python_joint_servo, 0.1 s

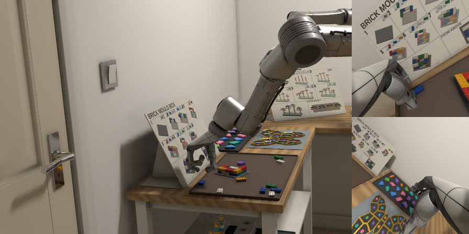R joints 34 103 -27 112 -92 58 -149, 526 -421 297, 0 0 -100, 100 0 0, 104, tips 9 -10 133, 25 112 135, 7 113 135, -11 113 131. L joints 91 47 -125 91 39 -29 102, 757 201 52, -1 0 -100, -100 8 1, 8, tips 17 -33 122, 18 -68 124, 7 -47 80, -10 -43 71. Torso joints 721. Camera 469 1637 528, 24 -95 -19, -97 -23 -6
right.servo_j([0.599, 1.799, -0.465, 1.958, -1.614, 1.016, -2.609])
right.gripper.move(0.104)
right.move_thumb(0.009, -0.010, 0.133)
right.move_index(0.025, 0.112, 0.135)
right.move_middle(0.007, 0.113, 0.135)
right.move_ring(-0.011, 0.113, 0.131)
left.servo_j([1.581, 0.823, -2.184, 1.581, 0.686, -0.510, 1.773])
left.gripper.move(0.008)
left.move_thumb(0.017, -0.033, 0.122)
left.move_index(0.018, -0.068, 0.124)
left.move_middle(0.007, -0.047, 0.080)
left.move_ring(-0.010, -0.043, 0.071)
torso.move(0.721)

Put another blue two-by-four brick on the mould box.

right.servo_j([0.596, 1.800, -0.466, 1.960, -1.615, 1.011, -2.608])
left.servo_j([1.562, 0.815, -2.180, 1.554, 0.672, -0.511, 1.791])
left.move_thumb(0.017, -0.034, 0.122)
left.move_middle(0.007, -0.047, 0.079)
left.move_ring(-0.010, -0.043, 0.070)
torso.move(0.723)
